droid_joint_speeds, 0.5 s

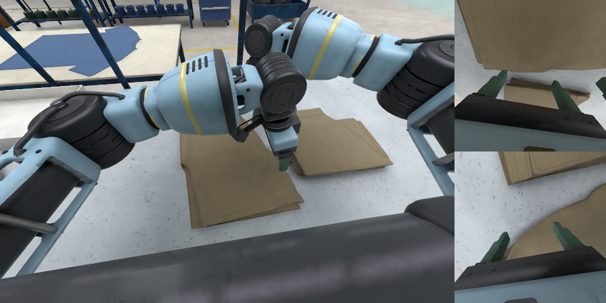R joints 126 25 -94 74 95 -89 -42, 613 -153 65, 0 0 -100, -100 -1 0, 90. L joints 117 -7 -81 85 84 -83 1, 423 -178 73, 0 -27 -96, 100 -1 0, 91. Torso joints 341. Base. Head -8 55. Camera 207 -10 411, 57 -8 -82, -14 -99 0

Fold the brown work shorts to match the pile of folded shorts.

[0.00, 0.00, 0.00, 0.00, 0.00, 0.00, 0.00, 0.18, 0.09, 0.29, 0.02, 0.24, 0.13, -0.15, -0.03, 0.20, -0.001, 0.000, 0.000, 0.000, 0.00, 0.00]
